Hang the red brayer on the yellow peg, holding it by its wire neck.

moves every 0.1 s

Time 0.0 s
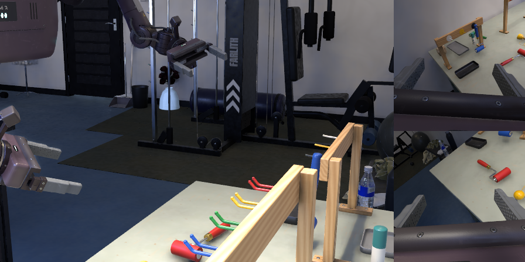C514 R438576488571537559551531419110e318523444 L507540613558523422420533450110e429458658

R499499500 L498499500500500500460
L498501493499499504460
L498504481498497512460
L498509469496495519500
R498500499 L497514458495492525460
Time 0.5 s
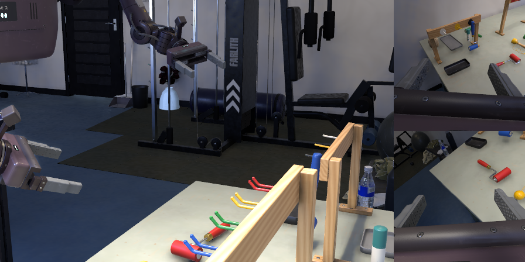C514 R438576488571537559551531419110e318523444 L507543603557531424418512444087e430455656

L495517452495491528460
L494519453496490528466
L495521454496489527500
L496523455496488526500
L496524456497487524500
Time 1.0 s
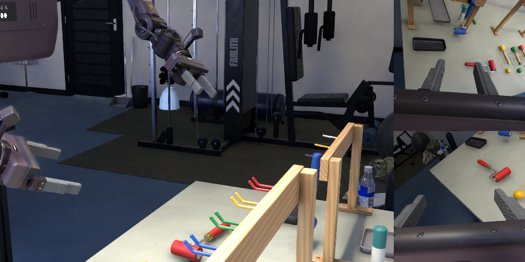C514 R438576488571537559551531419110e317523444 L506556577550553432437468429046e438456656

L496524457497486523500
L495525457497485523500
L495526457498485523500
L496527458499484522500
L496528460499483521500
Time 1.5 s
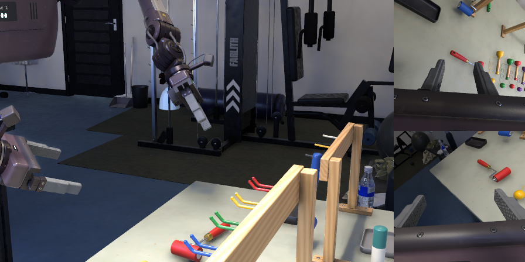C514 R438576488571537559551531419110e317522444 L504571553542570442480445419046e455476654

L496529460499482520500
L496530460499481520500
L496530461500481519500
L496531462501480519500e534541456
L495532462501479519500e529540451
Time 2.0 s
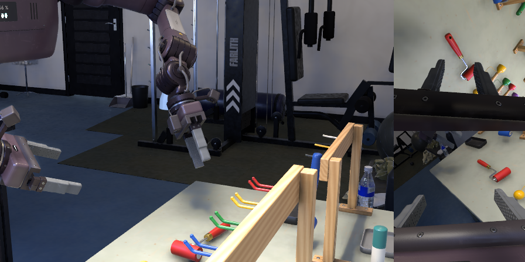C514 R438576488571537559551531419110e317522444 L503588531532584455531447421046e475501637

L496533463502478518500e523539448
L495535464503477518500e517538445
L496534465503476517500e512533443
L496530470503478514500
L497523477503481511500
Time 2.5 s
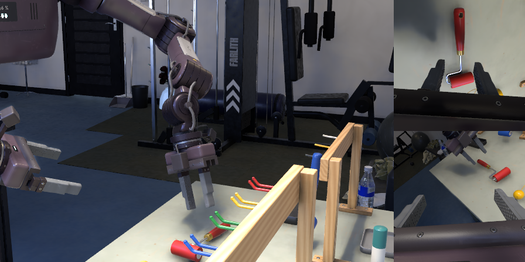C514 R438576488571537559551531419110e317522444 L502607512520594471574466442046e483520608

L497515487502488507500
L498506496
L499500501500499500500
hold
L500499501500500500469
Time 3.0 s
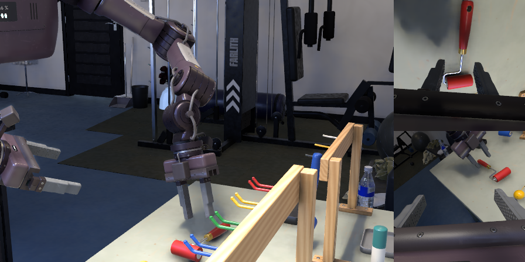C514 R438576488571537559551531419110e317522444 L501609510518595474580470448046e483523601

L500503496
L499508490
L499513488
L501518489
L502519492
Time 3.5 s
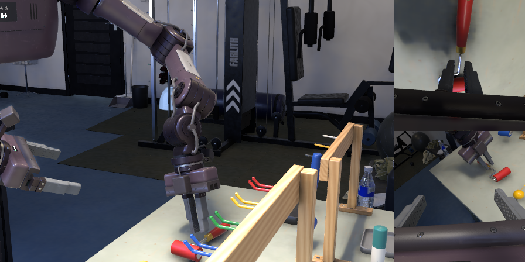C514 R438576488571537559551531419110e317522444 L502617504518595474580471448015e482526595

L502515495
L502510498
L501507499
L500504500
hold
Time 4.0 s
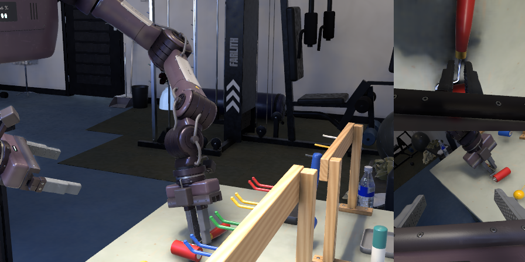C514 R438576488571537559551531419110e317522444 L503621503518595474580471448015e481528592

hold
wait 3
L499498502
hold
hold
L500500501499500500485
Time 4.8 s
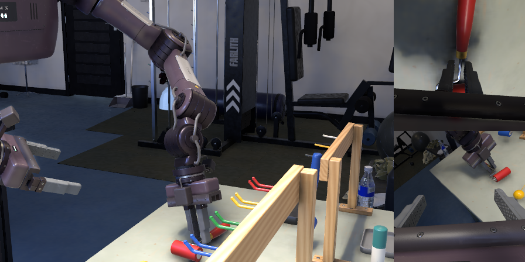C514 R438576488571537559551531419110e317522444 L502621503518595474580471448015e481528592

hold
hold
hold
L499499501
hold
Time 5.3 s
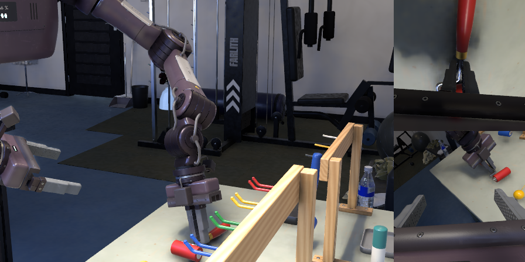C514 R438576488571537559551531419110e317522444 L502621503518595473580470448005e481528593

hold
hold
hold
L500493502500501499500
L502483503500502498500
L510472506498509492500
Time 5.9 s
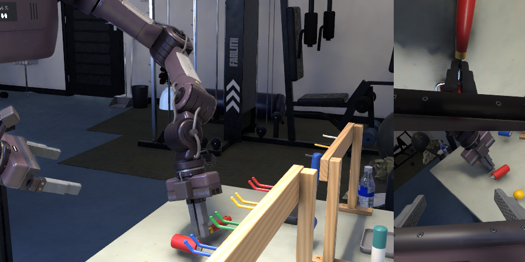C514 R438576488571537559551531419110e317522444 L503616504520594472577467445004e482527594

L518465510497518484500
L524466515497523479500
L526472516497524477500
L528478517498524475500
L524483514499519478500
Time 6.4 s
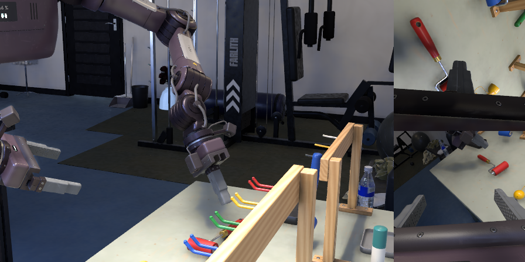C514 R438576488571537559551531419110e317522444 L517601512541580456529443423000e484515613

L513491508500510488500
hold
hold
L496501500500496505540
L492503501500491511540
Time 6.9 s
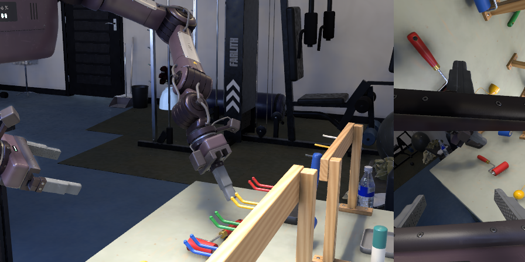C514 R438576488571537559551531419110e317522444 L518600513541579455527442423000e484513615

L489508502500485517540
L487512502501481521540
L486514501502480521540
L486514500503480520540
L489511500504483517527
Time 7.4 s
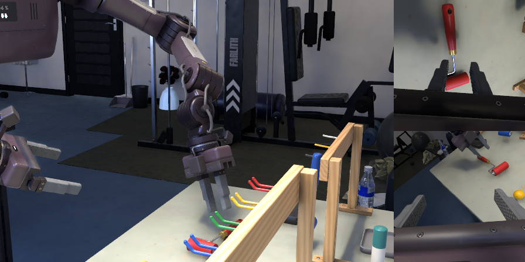C514 R438576488571537559551531419110e317522444 L512607513522592469570463440041e484519607

L493507500503487512500
L496503500502493506500
L498501501501498502500
hold
hold
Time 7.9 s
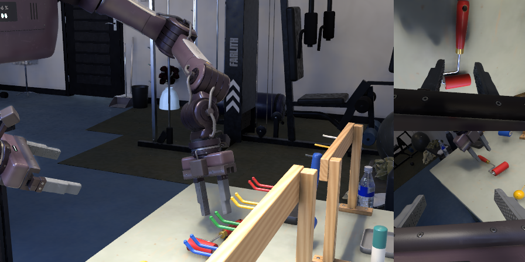C514 R438576488571537559551531419110e317522444 L510609513517595473579471446046e484521602

L498506495500500499469
L496513489500499499500
L497518488
L500520491
L501519494
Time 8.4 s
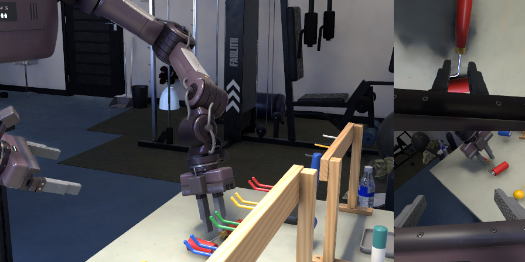C514 R438576488571537559551531419110e317522444 L510618507518595474579470446019e483524596

L502514496499500500500
L501509498
L500505499
L500502500
hold
hold
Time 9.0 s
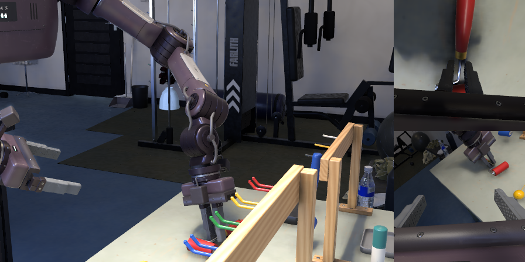C514 R438576488571537559551531419110e317522444 L511622506518595473579470446015e482526594

L500500501500500500485
hold
hold
hold
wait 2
L500494501500500499500
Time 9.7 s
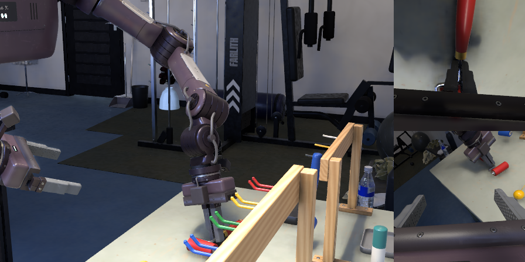C514 R438576488571537559551531419110e317522444 L511622506518595473579470447004e482526593

L501484502500501498500
L506473504498508493500e508485515
L513465510496517485500
L519465513496523479500
L521470515497524477500
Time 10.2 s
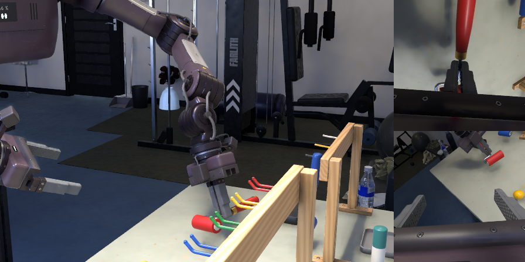C514 R438576488571537559551531419110e317522444 L516608510530588464557453432004e485518606

L522476515498523475500
L523480514499522474500
L524481514501521473500
L525482514502520472500
L525483514503518471500
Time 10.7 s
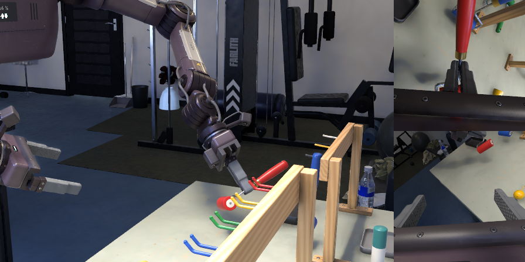C514 R438576488571537559551531419110e317522444 L530597518551568448497441420004e483510620

L525484514504516470500
L525484513505515469500
L526484511506514469500
L527483510507511468500
L527483508507509468500
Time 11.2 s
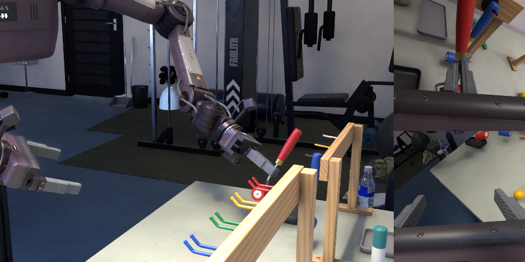C514 R438576488571537559551531419110e317522444 L544588524567540437447467422004e482510623

L525483504507508471500e504506487
L521484500506505477500
L515488498504502485500
L505495499502501493500
hold
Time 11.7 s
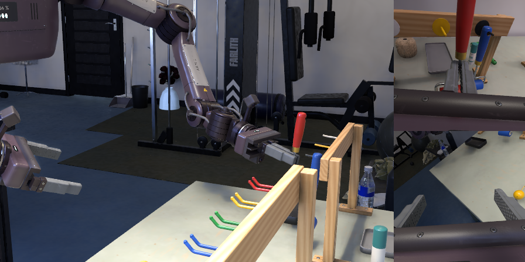C514 R438576488571537559551531419110e317522444 L554582525572521434433497426004e483512618

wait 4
L499499500
hold
L499499500
hold
hold
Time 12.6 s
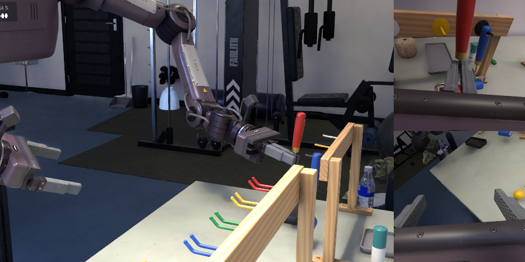C514 R438576488571537559551531419110e317522444 L554582525573521434433497426004e483512617

L497510504
L496521508
L498528510
L502529509
L506521503
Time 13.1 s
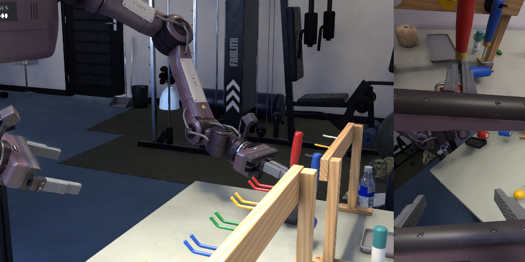C514 R438576488571537559551531419110e317522444 L555595529572520434433497426004e481519613

L510510498
L510504496
L508501497
L506499497
L506499498
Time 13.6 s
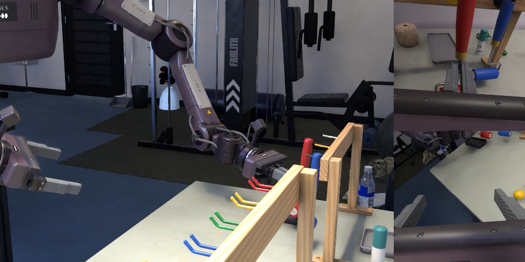C514 R438576488571537559551531419110e317522444 L560597526572521434433497426004e481523608

L505500498
L504499497
hold
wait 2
L499499501
hold
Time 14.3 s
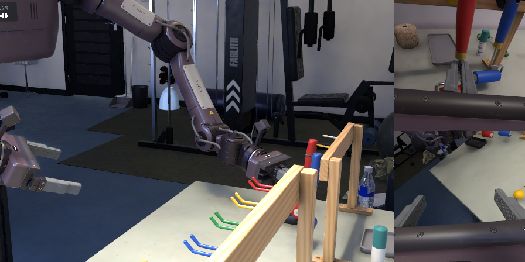C514 R438576488571537559551531419110e317522444 L562597526573521434433497426004e481524607

L501499499
L506500497
L509500496
L510500495
L510500496
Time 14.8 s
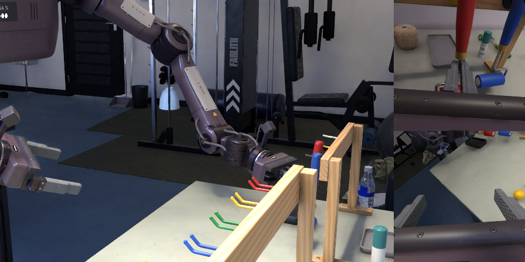C514 R438576488571537559551531419110e317522444 L566598524572521434433497426004e481525603

L510500495
L507500497
L502499499
hold
hold
hold
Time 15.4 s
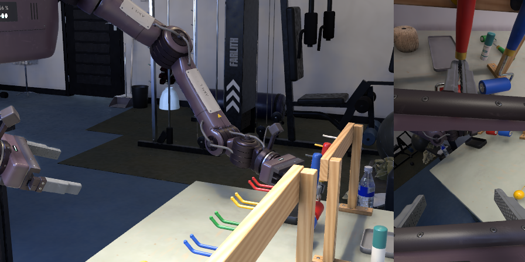C514 R438576488571537559551531419110e317522444 L569598522573521434433497426004e481526600

L499499500
L499500500500500500518
L499500500
hold
hold
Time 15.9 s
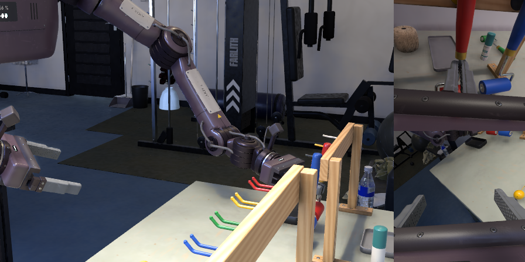C514 R438576488571537559551531419110e317522444 L569598522573520434433497425005e481527599

hold
hold
L498499501500500500528
L493496506
L486493513
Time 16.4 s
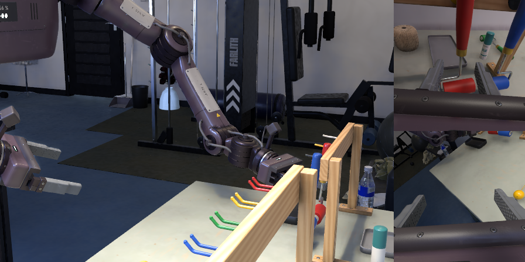C514 R438576488571537559551531419110e317522444 L567598524572521434433497425050e481526601

L480487520e504482527
L476480523
L477473522
L479470519
L485472514
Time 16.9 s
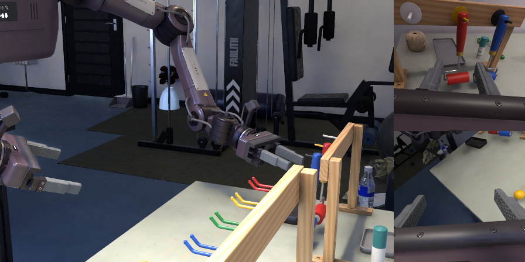C514 R438576488571537559551531419110e317522444 L555586535573521435434497425050e482513620

L490478508
L495487503
L499495501
L500498500
hold
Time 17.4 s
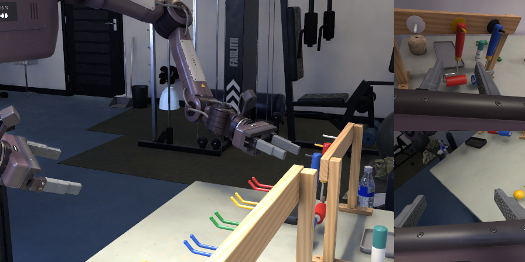C514 R438576488571537559551531419110e317522444 L554581536572521434433497425050e481509625

hold
hold
hold
hold
hold
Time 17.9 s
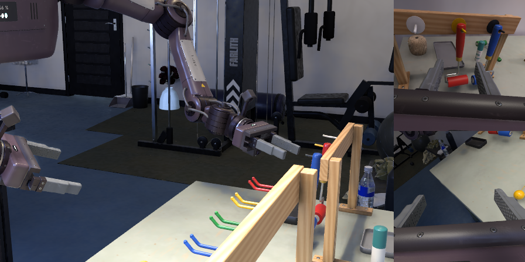C514 R438576488571537559551531419110e317522444 L554581536572521434433497426050e481509625

hold
hold
hold
hold
hold
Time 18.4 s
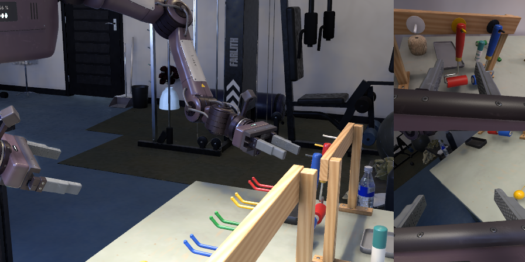C514 R438576488571537559551531419110e317522444 L554581536572521434433497426050e481509625

hold
hold
hold
hold
hold
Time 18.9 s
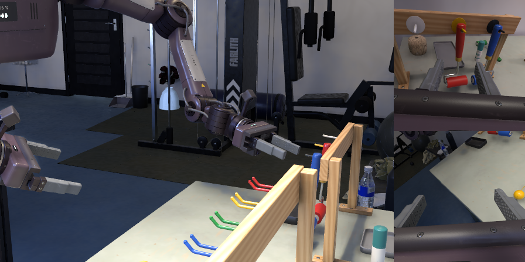C514 R438576488571537559551531419110e317522444 L554581536572521434433497426050e481509625

hold
hold
hold
hold
hold
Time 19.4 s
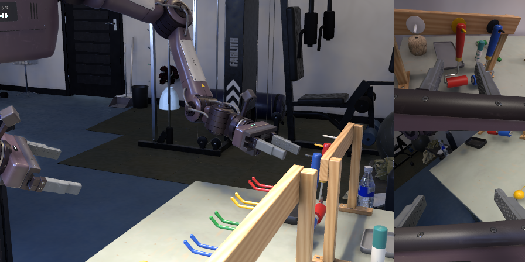C514 R438576488571537559551531419110e317522444 L554581536572521434433497426050e481509625

done
